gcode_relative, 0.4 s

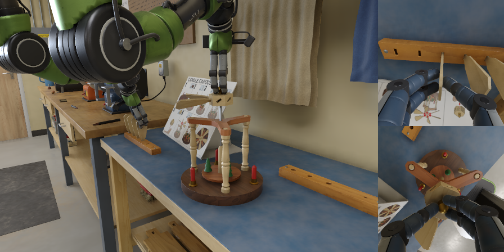R 503 -128 279, -1 0 -100, -88 -48 1, 6, tips 0 -12 145, 12 11 146, -12 12 146. L 567 342 100, 34 -5 -94, 22 97 3, 1, tips 0 9 146, 12 -10 147, -12 -9 147. Base. Camera -72 -590 361, 68 69 -24, 71 -70 -3

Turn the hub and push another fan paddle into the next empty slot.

T1 G91 G1 X0.0 Y0.0 Z0.0 A0.0 B0.0 C0.0 S0.0
T1 M100 (thumb) 0.0 1.8 -1.3
T1 M100 (index) 0.0 -1.8 -0.8
T1 M100 (middle) 0.0 -2.1 -0.8
T2 G91 G1 X0.0 Y0.0 Z0.0 A0.0 B0.0 C0.0 S0.1
T2 M100 (thumb) 0.0 -15.2 -8.7
T2 M100 (index) 0.0 7.9 -4.6
T2 M100 (middle) 0.0 9.8 -5.6
